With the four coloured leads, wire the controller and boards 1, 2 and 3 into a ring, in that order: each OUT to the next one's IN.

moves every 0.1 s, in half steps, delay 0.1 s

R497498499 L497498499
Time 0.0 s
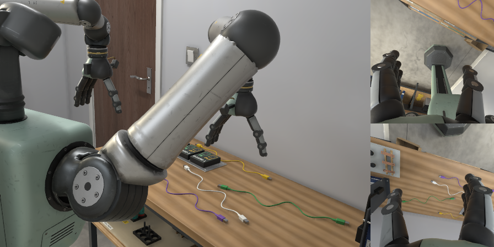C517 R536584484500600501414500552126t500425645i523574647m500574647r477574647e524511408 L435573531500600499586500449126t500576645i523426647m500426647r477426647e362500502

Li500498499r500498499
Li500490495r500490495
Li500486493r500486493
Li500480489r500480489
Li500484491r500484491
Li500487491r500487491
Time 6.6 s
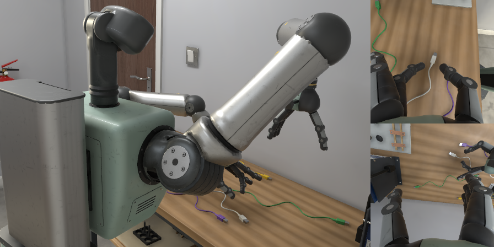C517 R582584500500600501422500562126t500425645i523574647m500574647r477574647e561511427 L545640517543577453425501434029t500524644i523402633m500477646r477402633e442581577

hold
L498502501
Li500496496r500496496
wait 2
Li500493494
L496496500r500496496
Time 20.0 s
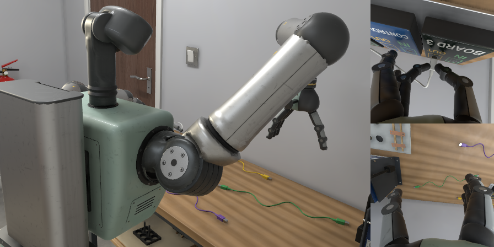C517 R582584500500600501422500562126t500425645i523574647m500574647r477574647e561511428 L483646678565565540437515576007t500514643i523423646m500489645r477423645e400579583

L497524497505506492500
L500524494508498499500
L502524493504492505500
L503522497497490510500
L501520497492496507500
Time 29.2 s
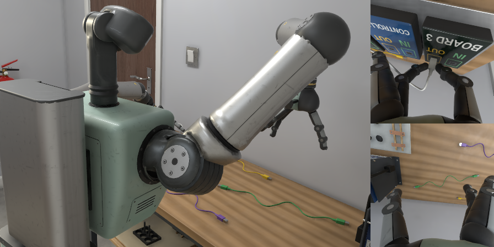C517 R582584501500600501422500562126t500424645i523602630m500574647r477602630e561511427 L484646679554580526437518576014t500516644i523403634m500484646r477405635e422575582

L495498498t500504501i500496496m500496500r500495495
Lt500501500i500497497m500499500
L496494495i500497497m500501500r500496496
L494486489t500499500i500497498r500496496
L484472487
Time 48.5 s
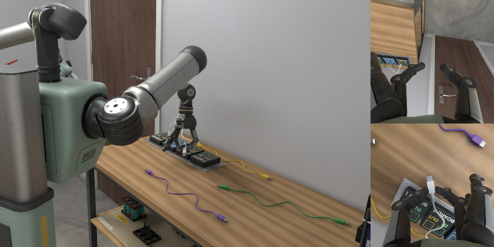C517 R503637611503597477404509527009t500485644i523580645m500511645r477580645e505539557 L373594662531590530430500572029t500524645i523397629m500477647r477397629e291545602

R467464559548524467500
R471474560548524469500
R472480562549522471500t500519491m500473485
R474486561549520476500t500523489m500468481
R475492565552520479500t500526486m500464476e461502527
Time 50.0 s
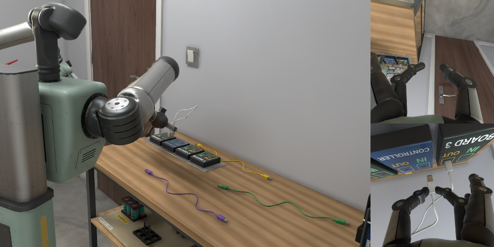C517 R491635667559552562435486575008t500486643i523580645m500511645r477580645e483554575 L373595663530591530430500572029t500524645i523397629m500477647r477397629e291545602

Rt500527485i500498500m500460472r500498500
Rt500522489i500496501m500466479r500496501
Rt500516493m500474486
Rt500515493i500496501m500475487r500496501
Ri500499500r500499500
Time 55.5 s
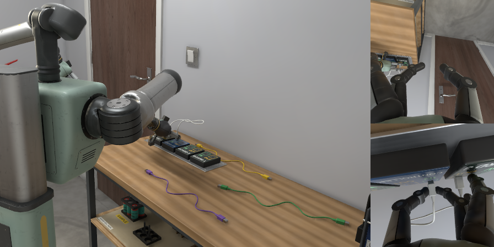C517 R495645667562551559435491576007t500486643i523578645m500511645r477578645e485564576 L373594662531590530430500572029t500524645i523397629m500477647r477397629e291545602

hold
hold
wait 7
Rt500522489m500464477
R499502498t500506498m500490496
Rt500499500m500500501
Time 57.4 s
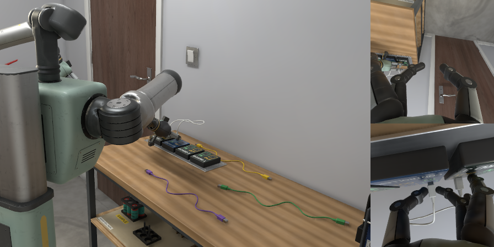C517 R495646668562552559435491576015t500482643i523578645m500514645r477578645e485564576 L373594662531590530430500572029t500524645i523397629m500477647r477397629e291545602

R501492497489498517500
R504492499486498525500
R504490499484496527500t500501500
R504490499484496525500
R502492499484496525500
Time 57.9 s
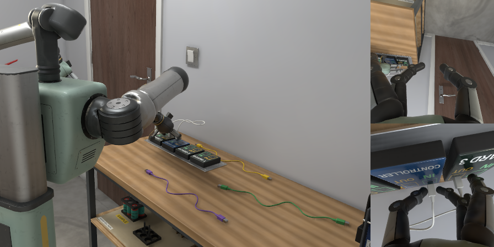C517 R495645668550568554436488576016t500482643i523578645m500516645r477578645e492561573 L373594662531590530430500572029t500524645i523397629m500477647r477397629e291545602

R502494499484498525500
R504492499484498525500
R501492497484498525500t500497502i500525484m500501501r500525484
R501494497487498522500t500496502m500498501
R501496497491498516500m500497501
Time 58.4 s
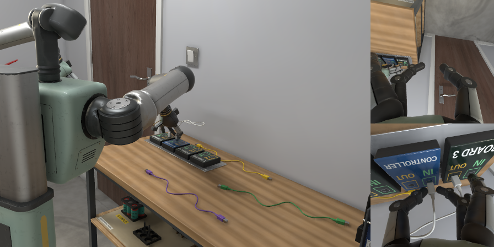C517 R495644668531585543437484576017t500481643i523581643m500516646r477582643e497560570 L373595662531590530430500572029t500524645i523397629m500477647r477397629e291545602

hold
Rm500495500
Rm500495500
Rm500495500
Rm500495500
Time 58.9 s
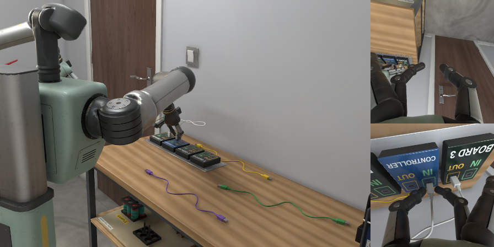C517 R495643668524588540437483576015t500478645i523602629m500511647r477602629e497560570 L373595662531590530430500572029t500524645i523397629m500477647r477397629e291546602

Rm500498500
Rt500514495i500498502m500480489r500498502
R501498497t500528486i500494505m500462472r500494505
Rt500538477m500453456
Rt500536478i500494505m500454458r500494505
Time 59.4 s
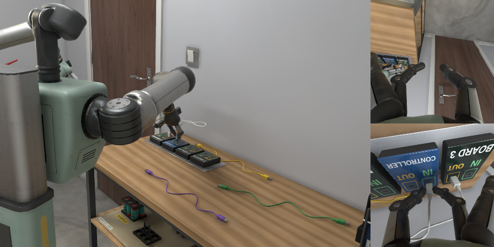C517 R495644668525588540437483576009t500480644i523601631m500507645r477601631e497560570 L373595662531590530430500572029t500524645i523397629m500477647r477397629e291546602

Ri500494505m500454459r500494505
R501502497t500535480i500493505r500494505
R503508497r500493505e493502505
R503514497499500503500t500534480i500495503
R503520497497498503500i500494503
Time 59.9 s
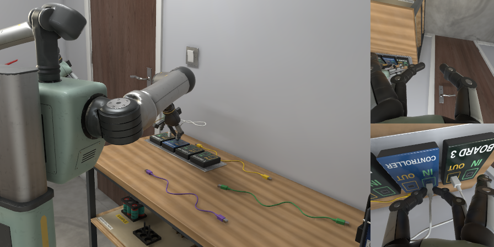C517 R495644668525588540438483576007t500482643i523591639m500507645r477592638e497560570 L373594662531590530430500572029t500524645i523397629m500477647r477397629e291545602

R503520497496498506500i500494504r500498501
R503520497498500505500i500493504r500497501
R502524495503504501500
R500524494507506495500i500498501r500496502
R500526494504502492500i500498501r500494503
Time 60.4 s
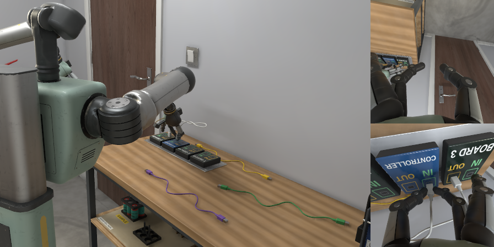C517 R495644668523588541438481576007t500482643i523583643m500507645r477586641e498560570 L373594662531590530430500572029t500524645i523397629m500477647r477397629e291545602

R500526496495496493500
R501526497493494498500
R503526497493496505500r500496502
R503520497496500506500
R502514495500504504500
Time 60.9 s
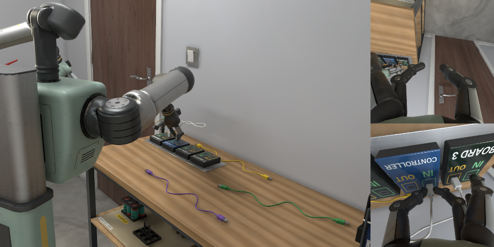C517 R495645668525588541436483575007t500483642i523581644m500507645r477581644e497561570 L373594662531590530430500572029t500524645i523397629m500477647r477397629e291545602

R502502495
R500492494498502501500
R500490494
R500492494500500500500
hold
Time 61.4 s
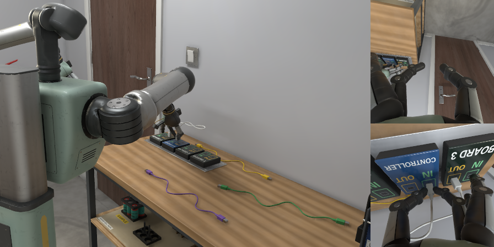C517 R495645668524589540438483576007t500482643i523581644m500508646r477579645e497560570 L373595663530591530430500572029t500524645i523397629m500477647r477397629e291545602

hold
hold
hold
R503498497
R503506497
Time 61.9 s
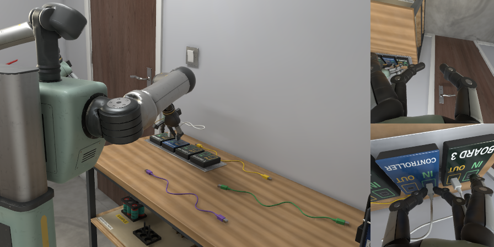C517 R495645668524589540437483576007t500482643i523581644m500508646r477579645e497560570 L373595663531590530430500572029t500524645i523397629m500477647r477397629e291545602

R506510498499500503500
R506514498496498506500
R508516497498500507500
R507518495502504506500
R504520494506508498500
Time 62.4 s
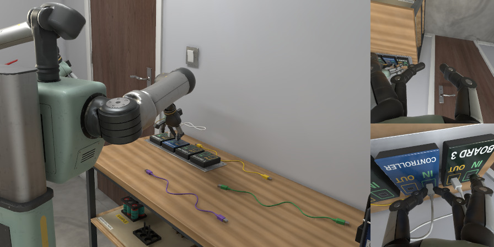C517 R495645668521589540438480576007t500483642i523581644m500508646r477579645e498561570 L373594662531590530430500572029t500524645i523397629m500477647r477397629e291545602

R502520493509508490500
R500522496502500489500
R501524497493492492500
R503524497491492499500
R506520498494496507500
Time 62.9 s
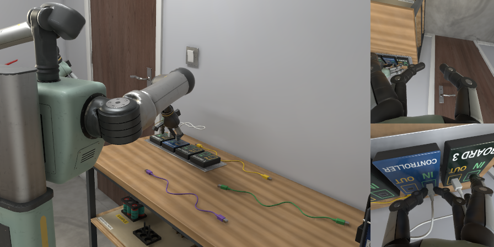C517 R495646668527587542436483575007t500483642i523581644m500508646r477579645e497562570 L373594662531590530430500572029t500524645i523397629m500477647r477397629e291545602

R507514495497502510500
R505508496500504506500
R502498495498504501500
R502488495
R500488496i500499500m500452457
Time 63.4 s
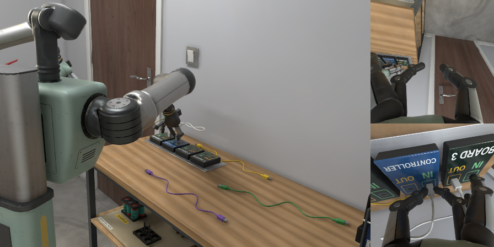C517 R495645668524588540437483576007t500483642i523581644m500508646r477579645e497561570 L373595663530591530430500572029t500524645i523397629m500477647r477397629e291545602

hold
R502488495
Ri500498501
hold
Rm500453458
R500490496t500525488i500505497m500462472r500506497
R500492496t500510498i500516490m500487492r500514492
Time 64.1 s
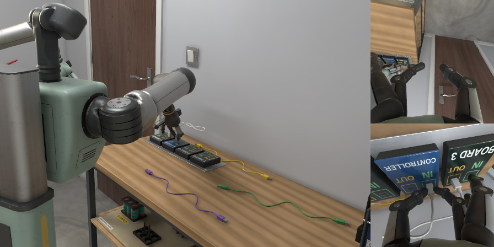C517 R495645668524589540438483576007t500483642i523578645m500508646r477579645e497561570 L373595663530591530430500572029t500524645i523397629m500477647r477397629e291545602

Rt500498502i500518489m500509500r500517490
Rt500496502m500512500r500519487
R501494497t500496502i500510493m500512500
Rt500496502i500508494m500508501
R502502495t500498501i500506495m500502501r500503497
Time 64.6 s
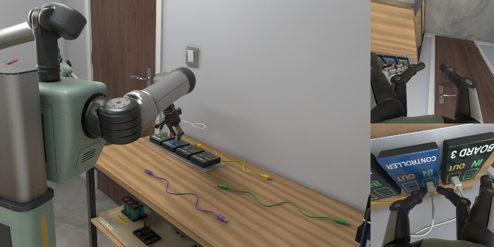C517 R495644668524588540438482576020t500480645i523596634m500518646r477600632e497561570 L373594662531590530430500572029t500524645i523397629m500477647r477397629e291545602

hold
R500494494t500501499
R497486492i500502498r500503497
R495472487e497480499
R490460480499498498500t500499500m500501500
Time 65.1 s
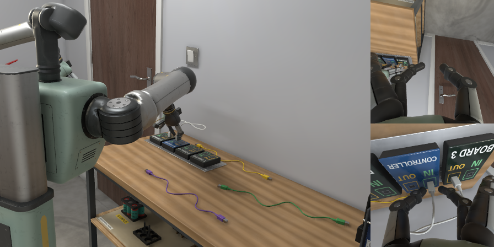C517 R495643667524588540438482576024t500479645i523600632m500520647r477600632e498560570 L373595662530591530430500572029t500524645i523397629m500477647r477397629e291545602

R489444476499496498500t500496500m500503500
R485430476497490497500
R480418473493480494500i500503497
R472414470490470491500
R469416467490462489500e489438481
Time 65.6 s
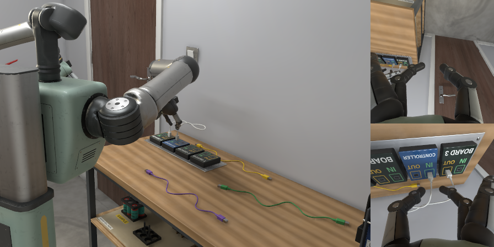C517 R491627662523589540431486571029t500476645i523601631m500523647r477601631e500549565 L373595662530590530430500572029t500524645i523397629m500477647r477397629e291545602

R466422466488460490500
R470438471490466491500
R476456477493474492500
R486476484494484496500
R493488492497494499500
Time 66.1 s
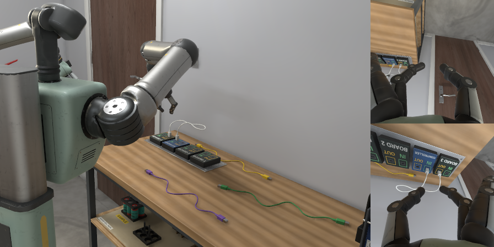C517 R482609654519590539411499546030t500475645i523600631m500523647r477601631e498535560 L373594662531590530430500572029t500524645i523397629m500477647r477397629e291545602

hold
R499498496500500500500
hold
R501498497
B500500499
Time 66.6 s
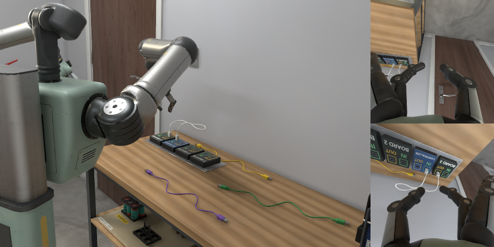C517 R481608653519591538410500543030t500475645i523600631m500523647r477601631e498534559 L373595662530590530430500572029t500524645i523397629m500477647r477397629e291545602

B500500489
B500500472
B500501455
B500501445
B500500444
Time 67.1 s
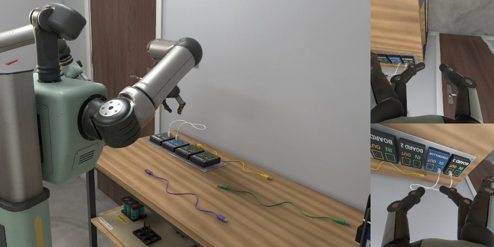C517 R495608645522591536415501552030t500475645i523600631m500523647r477601631e501534552 L389595664533590527438500578029t500524645i523397629m500477647r477397629e299545610

R499498496 B500500452
B499500468
B499500485
hold
hold
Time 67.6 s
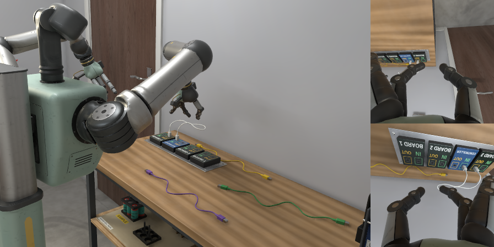C517 R512608630527591533422500562030t500475645i523600631m500523647r477601631e507534535 L409594663536591522448500586029t500524645i523397629m500477647r477397629e315545623

hold
hold
hold
hold
hold
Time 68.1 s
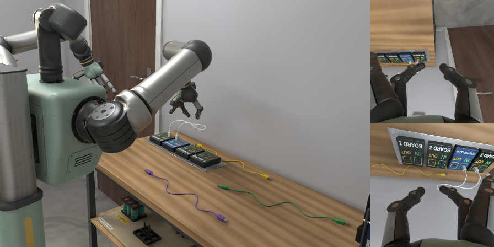C517 R512608631527591533422500562030t500475645i523600631m500523647r477601631e507534535 L409594663536590522448500585029t500524645i523397629m500477647r477397629e315545623

hold
R507500491499498498500
R518500480497496497500
R535502462490490495500e511492483
R548506446484484491500e505478475
R564510431478476487500e508476469
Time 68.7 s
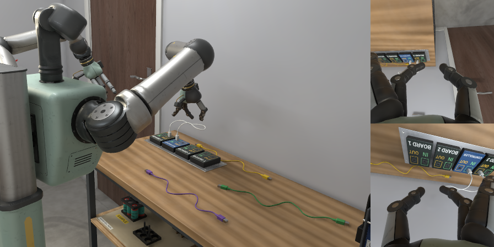C517 R517609625528591529419506558030t500475645i523600631m500523647r477601631e509533533 L409595663536590522448500585029t500524645i523397629m500477647r477397629e315545623

R575510419471472485500e513482467
R581510414469470486500e517490470
R583512414467468487500e517492470
R583514414468468488500e514494474
R584514411468470488500
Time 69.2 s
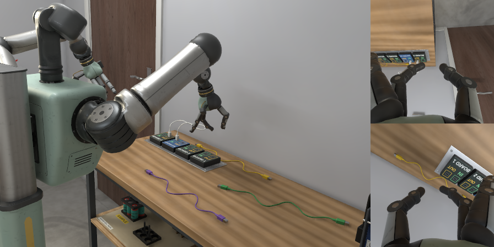C517 R538612603534593513409529528030t500475645i523600631m500523647r477601631e513528523 L409594663536590522448500585029t500524645i523397629m500477647r477397629e315545623

R583514412469470490500
R583514412467470493500
R583516412466470494500
R581516414466472495500
R583516414467472497500
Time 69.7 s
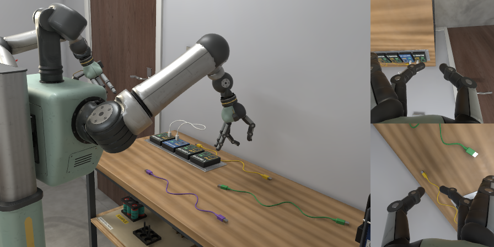C517 R561617579540592494408539491030t500475645i523600631m500523647r477601631e518528515 L409594663536590522448500585029t500524645i523397629m500477647r477397629e315546622

R583518414467472497500
R583518414468472499500
R581518414468472499500e525530487
R581520414468474501500e532542484
R583524412467474504500e533548486
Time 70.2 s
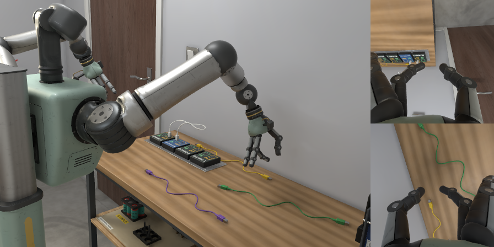C517 R584622556544587477416531456030t500475645i523600631m500523647r477601631e523532510 L409595663536590522448500585029t500524645i523397629m500477647r477397629e315546622

R585524413467474504500e530550489
R585526413467476504500e527552492
R581528414468478505500e524554495
R578532418470478507500e522556496
R573538422476482505500e519556495
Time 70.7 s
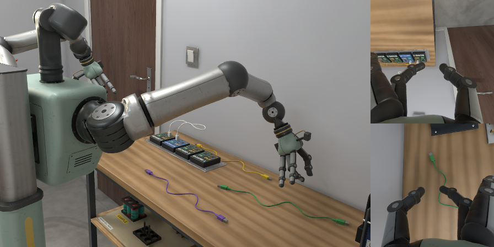C517 R607629531546580462427509432030t500475645i523600631m500523647r477601631e531545506 L409594663536590522448500585029t500524645i523397629m500477647r477397629e315545622

R569542427482488504500e515556494
R553538442490492502500e517554494
R538534458496496500500e514548491
R521524475e509536495
R508514488e504522499
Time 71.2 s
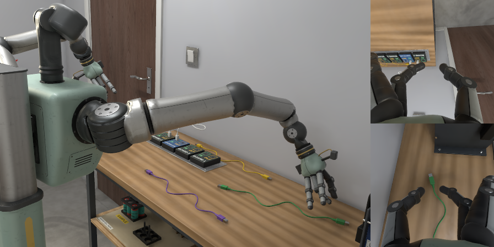C517 R622640515547577456433498426030t500475645i523600631m500523647r477601631e536559503 L409594663536590522448500585029t500524645i523397629m500477647r477397629e315546622

Re503516503
hold
hold
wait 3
R496498500
hold
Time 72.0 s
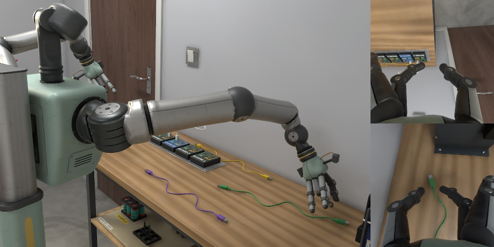C517 R622641515547577456433499426030t500475645i523600631m500523647r477601631e536562502 L409594663536591522448500585029t500524645i523397629m500477647r477397629e315545622

hold
hold
R505508492
R512520485e502526499
R516530479500498500500e506534498
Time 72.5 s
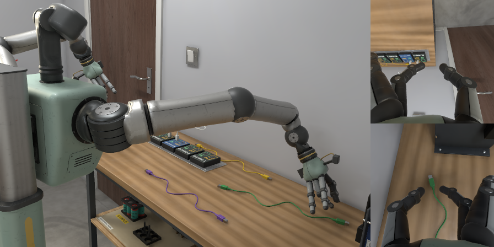C517 R623642514547577456433498426030t500475645i523600631m500523647r477601631e537562502 L409594663536590522448500585029t500524645i523397629m500477647r477397629e315545622

R518536479e503538497
R512538485e502540499
R504536492e501540504
R499530498
R497524499
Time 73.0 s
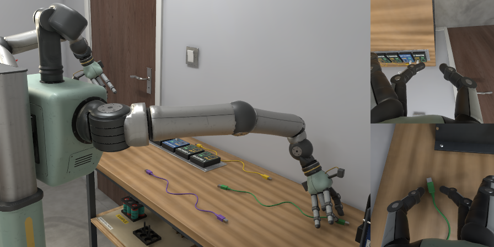C517 R626652511547577456434498425030t500475645i523600631m500523647r477601631e538572500 L409594663536590522448500585029t500524645i523397629m500477647r477397629e315545622

R497516499
R497510499
hold
hold
hold
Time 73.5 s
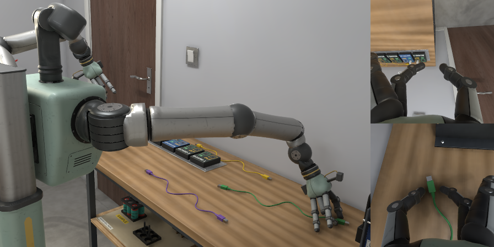C517 R627655511548576457434499425029t500476644i523600631m500523647r477601631e538574501 L408594663536590522448500585029t500524645i523397629m500477647r477397629e315545623

R497502497t500499501
R498496494t500500501i500502498m500497500r500502498
R499500496t500504501m500494500
R499506496
Rt500505500m500494499
